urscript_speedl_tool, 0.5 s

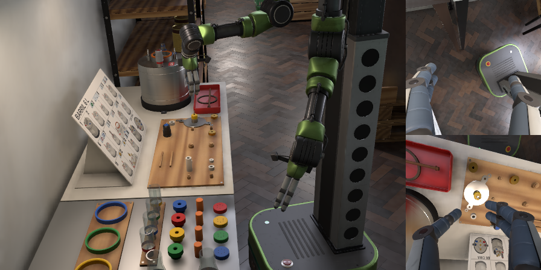R -87 720 1744, 2 100 -6, 26 -6 -96, 43, tips 0 -30 145, 12 29 146, -12 30 146. L 207 856 1218, -26 94 22, 36 -12 93, 126, tips 0 75 145, 12 -74 147, -12 -74 147. Base. Camera 868, -3 47 88, 100 6 0

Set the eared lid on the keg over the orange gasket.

speedl(in_tool([-0.004, 0.013, 0.098, -0.01, 0.00, 0.05]), a=5) # right
rq_move(165) # right
set_thumb([0.000, 0.000, 0.000]) # right
set_index([0.000, 0.000, 0.000]) # right
set_middle([0.000, 0.000, 0.000]) # right
speedl(in_tool([0.000, -0.001, 0.000, 0.00, 0.00, 0.00]), a=5) # left
rq_move(0) # left
set_thumb([0.000, 0.000, 0.000]) # left
set_index([0.000, 0.000, 0.000]) # left
set_middle([0.000, 0.000, 0.000]) # left
set_base([0.000, 0.000, 0.000])
